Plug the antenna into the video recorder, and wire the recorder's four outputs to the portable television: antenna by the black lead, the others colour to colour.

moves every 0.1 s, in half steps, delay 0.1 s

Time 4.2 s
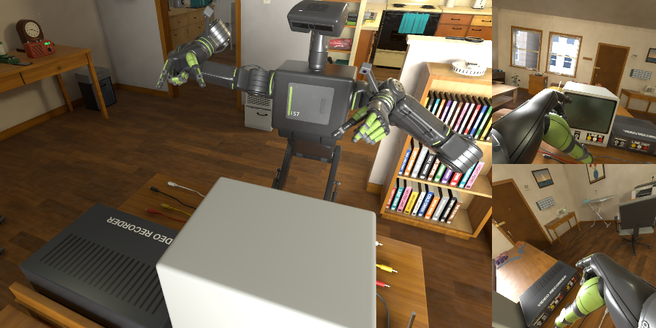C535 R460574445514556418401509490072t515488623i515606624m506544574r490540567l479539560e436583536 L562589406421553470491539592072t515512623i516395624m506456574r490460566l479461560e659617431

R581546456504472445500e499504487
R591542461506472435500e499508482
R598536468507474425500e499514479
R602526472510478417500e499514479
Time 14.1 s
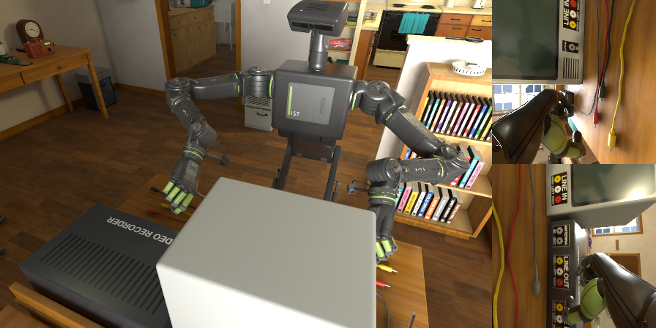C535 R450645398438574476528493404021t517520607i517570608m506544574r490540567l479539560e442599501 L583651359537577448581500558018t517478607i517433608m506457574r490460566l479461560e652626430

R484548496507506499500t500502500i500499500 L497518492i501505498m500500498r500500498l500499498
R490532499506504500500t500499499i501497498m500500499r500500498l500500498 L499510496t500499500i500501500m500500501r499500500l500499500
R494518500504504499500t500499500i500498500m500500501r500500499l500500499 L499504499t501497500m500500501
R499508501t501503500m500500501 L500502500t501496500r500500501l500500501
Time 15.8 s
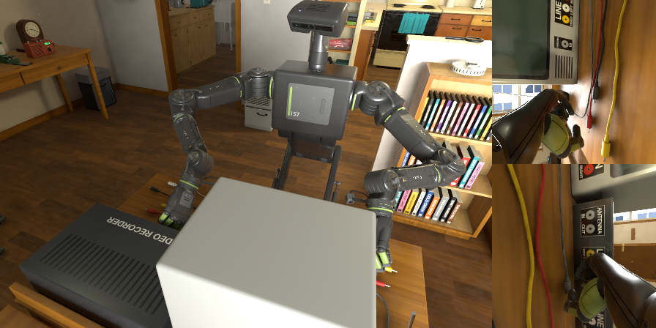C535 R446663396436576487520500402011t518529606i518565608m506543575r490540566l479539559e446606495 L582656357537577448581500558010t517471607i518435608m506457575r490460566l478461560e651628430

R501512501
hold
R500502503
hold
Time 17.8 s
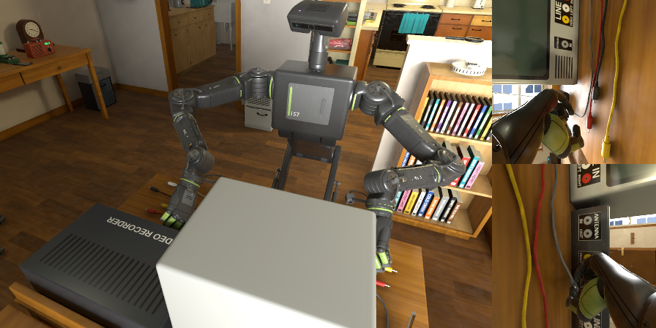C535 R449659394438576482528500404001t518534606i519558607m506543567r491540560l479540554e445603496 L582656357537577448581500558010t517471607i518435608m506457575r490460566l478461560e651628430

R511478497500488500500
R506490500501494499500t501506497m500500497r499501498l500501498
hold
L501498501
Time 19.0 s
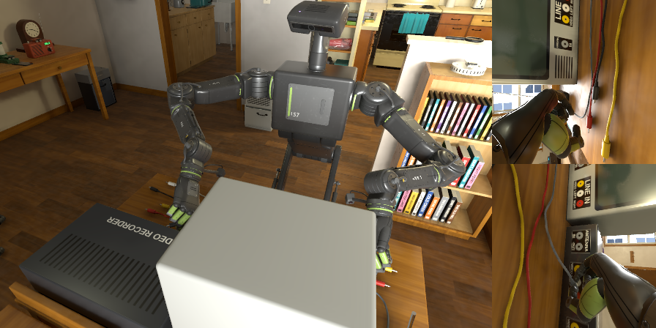C535 R455652392444577470547500412002t518534607i518557608m506544563r490542556l478542551e444599498 L582656357537577448581500558010t517471607i518435608m506457575r490460566l478461560e651628430

R538476490501466499500
R542482489501466499500t500507496i501494497m500501500r500501499
R544486487501464499500t501506497i501495498
R547492487501464499500e509490486
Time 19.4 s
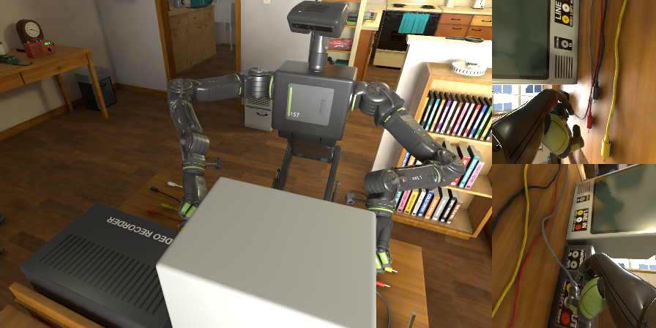C535 R465648389454578458569501428002t517534607i518557608m506545563r490543556l478542551e445596497 L582656357537577448581500558010t517471607i518435608m506457575r490460566l478461560e651628430

R547496487501466499500t501507496i501494497e511496480
R544502487501466499500t501506497i501495497e511510480
R542506486501466499500e513522479 Le500498500
R538508485500468497500t501508496i501494497e513526479
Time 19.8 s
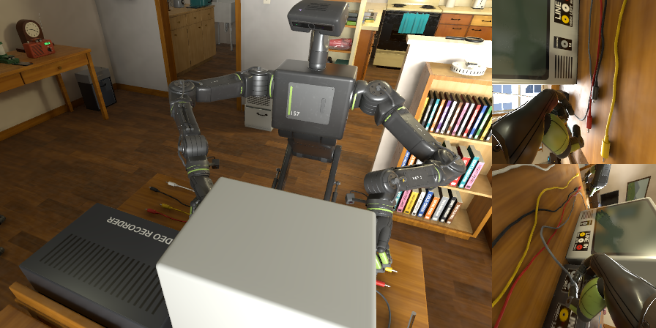C535 R475649385468579448585501448002t518534607i519557608m506545563r490543556l478542551e447597492 L582656357537577448581500558010t517471607i518435608m506457575r490460566l478461560e651627430

R528518486500470497500t501509495i502493496
R516520487500478500500t501510494i502491495
R506524489500488500500t501509495i501493496
R500518492t501507496
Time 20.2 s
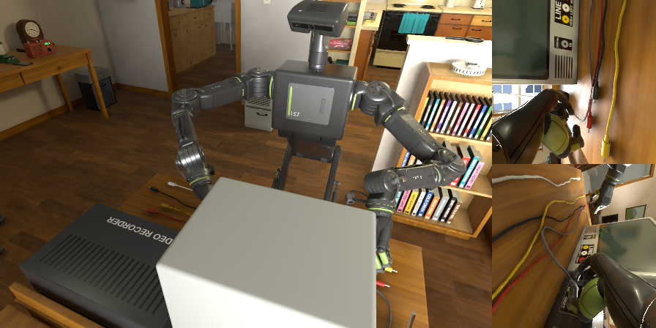C535 R479654381478580444593500463002t517534606i519557608m506545563r490543556l478542551e450604488 L582656357537577448581500558010t517471607i518435608m506457575r490460566l478461560e651628430

R499508496t501505497i500495497
R499500499
hold
R501498501i501495498
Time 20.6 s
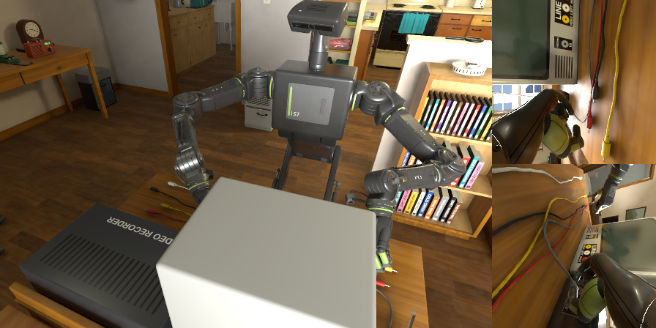C535 R479655381478580444593500463002t517534606i518557608m506545563r490543556l478542551e451605487 L582656357537577448581500558010t517471607i518435608m506457575r490460566l478461560e651628430

hold
hold
hold
R500498500499500501500
R501500496497500503500
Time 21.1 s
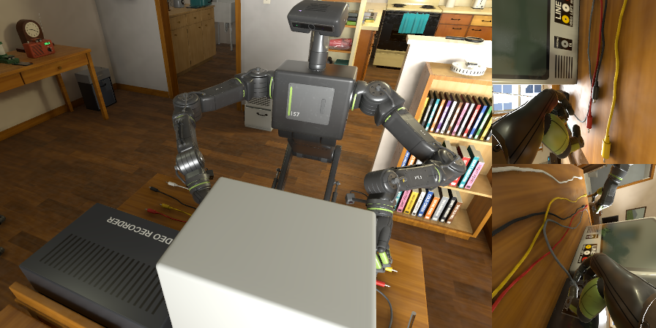C535 R479655380478580444593500463002t517534606i519557608m506545563r490543556l478542551e451605487 L582656357537577448581500558010t517471607i518435608m506457575r490460566l478461560e651628430

R504500493496500501500
R504500493496500501500
R503500492496500501500
R503502492496498501500
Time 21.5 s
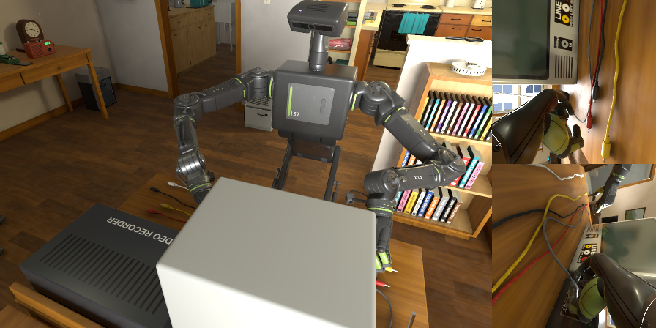C535 R480656378477578442593500463002t517534606i519557608m506545563r490543556l478542551e452606486 L582656357537577448581500558010t517471607i518435608m506457575r490460566l478461560e651628430

R504500493
R503500494499500501500
R500498494
R499498496
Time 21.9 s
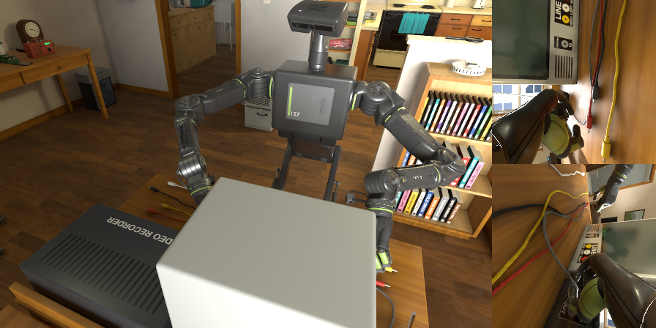C535 R480656376476577440593501464002t518534606i519557608m506545563r490543556l478542551e453607485 L582656357537577448581500558010t517471607i518435608m506457575r490460566l478461560e651628430

R500498497
R499498496
R499498496t500507497i501494497
R499498496t499508496i501493496
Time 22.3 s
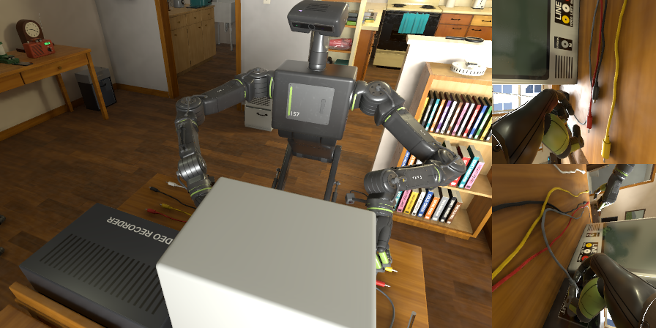C535 R480657375476577440593500464002t519534606i519557608m506545563r490543556l478542551e454607484 L582656357537577448581500558010t517471607i518435608m506457575r490460566l478461560e651628430

Rt500509496i502492496
Rt500511495i502491495
Rt500512494i502490494
Ri501490494
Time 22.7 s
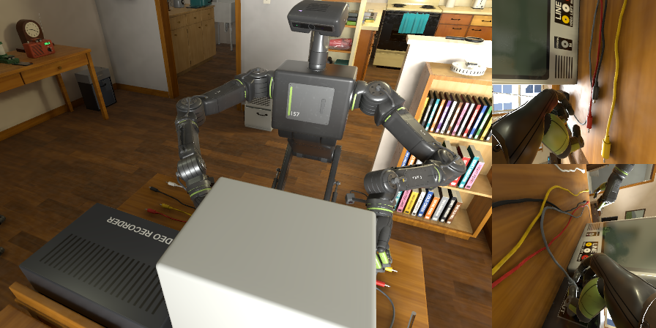C535 R480657375476577440593500464002t519534606i519557608m506545563r490543556l478542551e454607484 L582656357537577448581500558010t517471607i518435608m506457575r490460566l478461560e651628430

hold
R500496500497500500500t501517490i503485490r500500501
R497494497494500503500t501521487i504482487
R497492494493500504500r499500500
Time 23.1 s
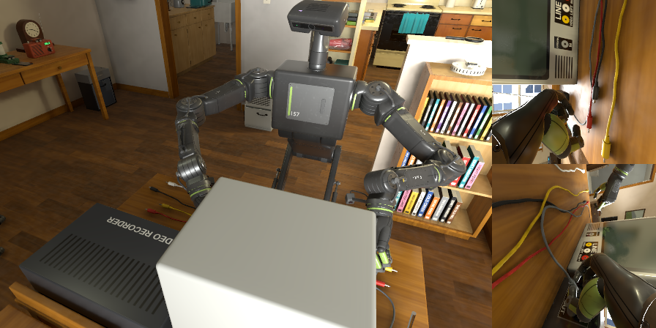C535 R480657375476576439593500464002t519534606i519557608m506545563r490543556l478542551e454608484 L582656357537577448581500558010t517471607i518435608m506457575r490460566l478461560e651628430

R496490493492500503500t501522486i504481487
R494490491492500503500
R494492489492500503500
R494494489492500503500
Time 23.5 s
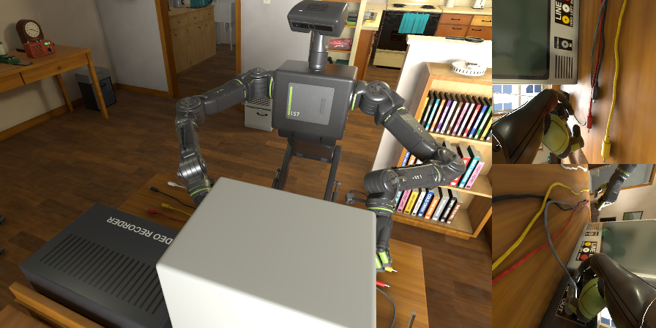C535 R480656374475572436593501464002t520534607i519556607m506545563r489543556l478542551e453608485 L582656357537577448581500558010t517471607i518435608m506457575r490460566l478461560e651628430

R494494489490500504500
R494496489
R494496489496502501500
R494496489
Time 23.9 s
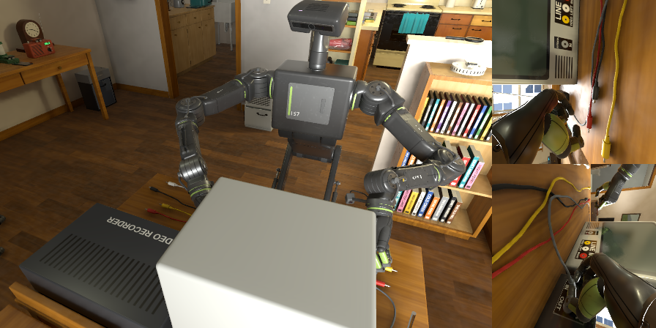C535 R479655373473569433593501464002t520534607i519556607m506545563r489543556l478542551e453609485 L582656357537577448581500558010t517471607i518435608m506457575r490460566l478461560e650628430

R493496487
R494496486
hold
hold
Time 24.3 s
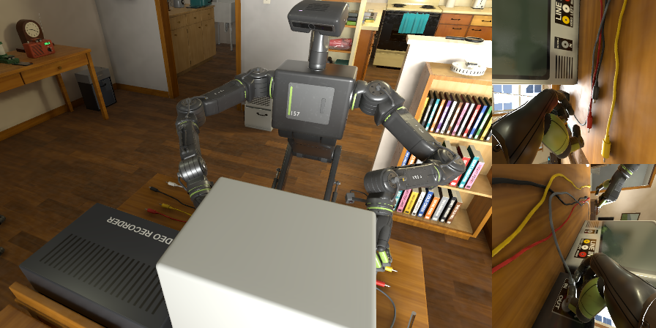C535 R479655372473568432593501463002t520534606i519556607m506545563r489543556l478542551e454609484 L582655357537577448581500558010t517471607i518435608m506457575r490460566l478461560e650628430

R497500494
R500500500
R501500504e496492504
R504500507e496492504
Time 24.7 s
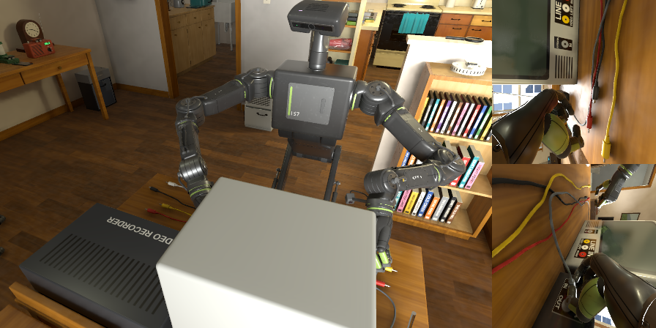C535 R479655372473568432593500463002t519534607i519556608m506545563r489543556l478542551e453608485 L582656357537577448581500558010t517471607i518435608m506457575r490460566l478461560e651628430

R504500507e497498506
R504500507500498500500
hold
hold
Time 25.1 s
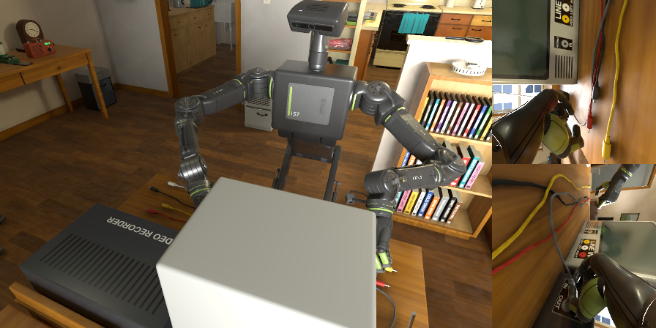C535 R479655373473568432593500463001t518535607i519556608m506545563r489543556l478542551e453608486 L582656357537577448581500558010t517471607i518435608m506457575r490460566l478461560e651628430

R503500503t502517490i503485490
R501498501t501506497i501494497
R504492507t500499500i500501500
R507482518500502500500t500496501i500503500
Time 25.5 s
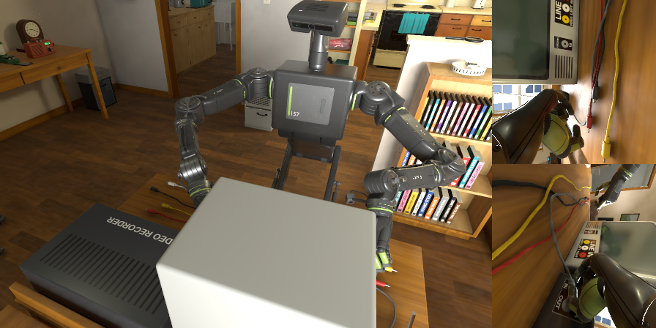C535 R479655373473568432593500464001t518534607i519556608m506545563r489543556l478542551e453608486 L582656357537577448581500558010t517471607i518435608m506457575r490460566l478461560e651628430

R503468542500512500500t500494501i499506500
R491458565501522499500t500497500i499506500m500499505r500498503l500498504
R473466575501528496500m500499506r500498506l500499503e459464561
R452484573503534494500t500499499i500504500m500500506r500500505l501498505
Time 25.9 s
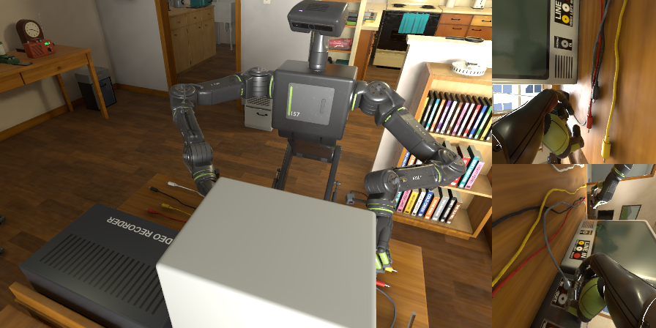C535 R476647385464568436587500451008t518530607i518563608m506544567r490541559l478541554e445598496 L582656357537577448581500558010t517471607i518435608m506457575r490460566l478461560e651627430

R438496571503536494500m500500506r500500503l501500503
R433494569501536496500m500499505r500500502l500500503
R433496572503536497500r500500502l500500502
R435496571503536497500r500500502
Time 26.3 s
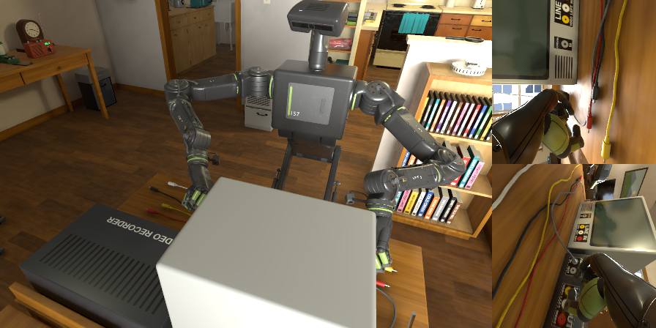C535 R461647401451571449570498429010t518529606i518565608m506543573r490541563l478540557e438600511 L582656357537577448581500558010t517471607i518435608m506457575r490460566l478461560e651628430

R436496569501536496500m500500501r500500502l501500501
R436498569501536496500l501500501
R436500569503536497500
R436502569503536497500r500499501l500499501
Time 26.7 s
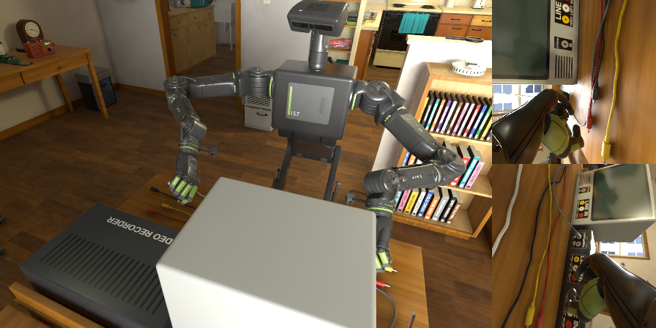C535 R446647417441573466548498412011t518529607i518565608m506543574r490541565l479540559e435602525 L582656357537577448581500558010t517471607i518435608m506457575r490460566l478461560e651628430

R435502568503536497500
R435502568503536497500
R436502569504536496500
R439504566503536497500
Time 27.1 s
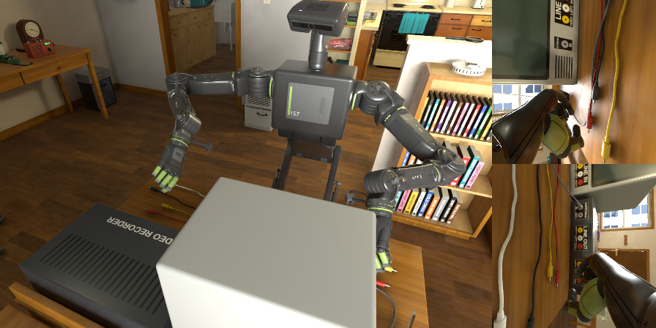C535 R431648433436575484522499403011t518529607i518565608m506543574r490540566l478539559e435602537 L582656357537577448581500558010t517471607i518435608m506457575r490460566l478461560e651628430

R449520556503534497500
R463536542503528497500
R480538523501518499500e500502497
R494530508500508500500
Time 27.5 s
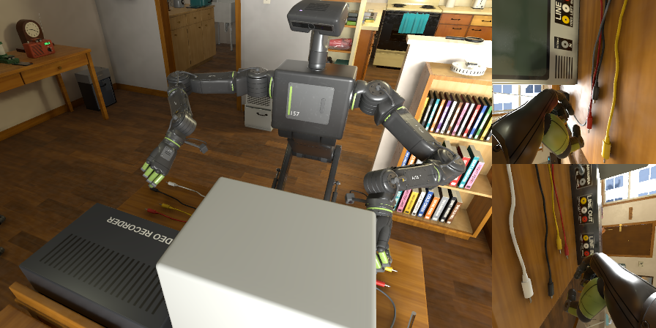C535 R422655443436577499501500400011t518529607i518565608m506543574r490540566l478539559e435603541 L582656357537577448581500558010t517471607i518435608m506457575r490460566l478461560e651628430

R501516501
R501506501
hold
hold
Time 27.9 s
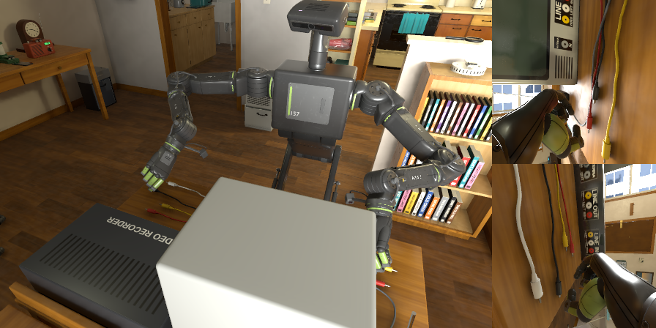C535 R422657443436577499501500400011t518529607i518565608m506543574r490540566l478539559e435603540 L582656357537577448581500558010t517471607i518435608m506457575r490460566l478461560e651628430

R501502501 L514504494
R501506501500502500500 L528512486500498500500
R500508503 L537518483500496500500
R500508503 L537518483500496500500
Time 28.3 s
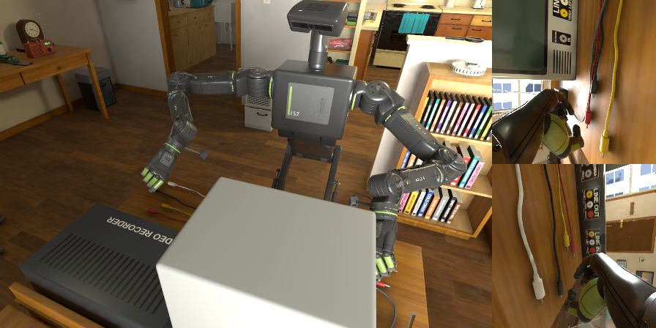C535 R422659443436577500500500400011t518529607i518565608m506543574r490540566l478539559e435603540 L586658354538577449580500559010t517471607i518435608m506457575r490460566l478461560e653628431

R500508503 L534520483
R501508504500502500500 L527522487
R501510504 L516522493
R500510503 L507520499
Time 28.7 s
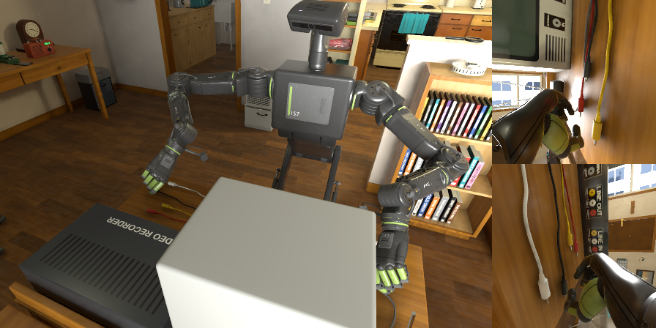C535 R422661444436577501499500400011t518529607i518565608m506543574r490540566l478539559e435604540 L592663351539577449580500560010t517471607i518435608m506457575r490460566l478461560e655628433

R499510501 L496514501
R500508503500502500500 L486504506
R501510501 L477500508i499500500
R501510501 L473500510
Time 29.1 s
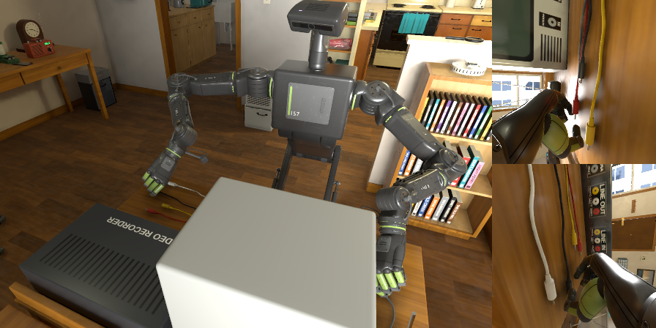C535 R422664444436577501498500400011t518529607i518565608m506543574r490540566l478539559e435605539 L589665352539577449580500560010t517471607i518435608m506457575r490460566l478461560e653630433

R501508501 L475500511
R500506500 L476500513t501500500
R500504500 L480500511t501500499
R501504501 L486502508
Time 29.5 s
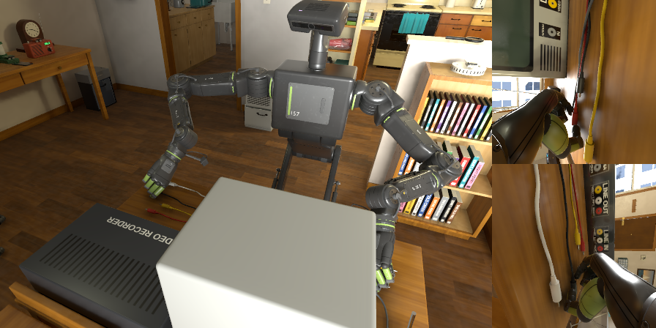C535 R422665444436577501498500400010t518529606i518565608m506543574r490540566l478539559e435605539 L584665354539577449580500560010t517471606i517435608m506457575r490460566l478461560e650631432

Ri499500500 L490502504
L494502503
R501504501 L499502501500498500500t500500501
Li500499500
